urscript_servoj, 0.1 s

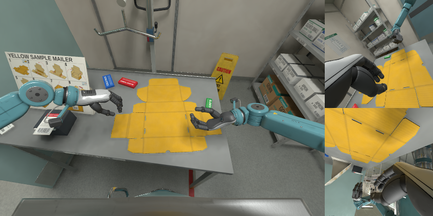R joints 46 58 -73 94 -22 56 -83, 403 -130 1049, 22 89 40, -41 46 -79, 17, tips 15 31 124, 21 63 125, 4 63 126. L joints 37 65 -42 119 95 -45 -26, 409 183 1053, 6 -31 -95, -48 83 -30, 14, tips 15 -33 124, 21 -62 125, 4 -62 126. Torso joints 404. Base. Head 0 52. Camera 114 0 1453, 61 0 -79, 0 -100 0
servoj([0.8069, 1.0186, -1.2737, 1.6393, -0.3900, 0.9803, -1.4437]) # right
rq_move(209) # right
set_thumb([0.015, 0.031, 0.124]) # right
set_index([0.021, 0.063, 0.125]) # right
set_middle([0.004, 0.063, 0.126]) # right
servoj([0.6424, 1.1401, -0.7381, 2.0697, 1.6609, -0.7821, -0.4512]) # left
rq_move(217) # left
set_thumb([0.015, -0.033, 0.124]) # left
set_index([0.021, -0.062, 0.125]) # left
set_middle([0.004, -0.062, 0.126]) # left
set_torso([0.404])
set_base([0.000, 0.000, 0.0000])
set_head([-0.0009, 0.9087])

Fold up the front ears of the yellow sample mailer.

servoj([0.6209, 1.0611, -1.2287, 1.7048, -0.1949, 0.8267, -1.4506]) # right
rq_move(208) # right
set_thumb([0.015, 0.030, 0.124]) # right
set_index([0.021, 0.063, 0.126]) # right
servoj([0.5178, 1.1327, -0.7408, 2.0619, 1.6827, -0.6492, -0.5886]) # left
rq_move(208) # left
set_thumb([0.015, -0.030, 0.125]) # left
set_index([0.021, -0.063, 0.126]) # left
set_middle([0.004, -0.063, 0.126]) # left
set_base([0.000, 0.000, -0.0001])
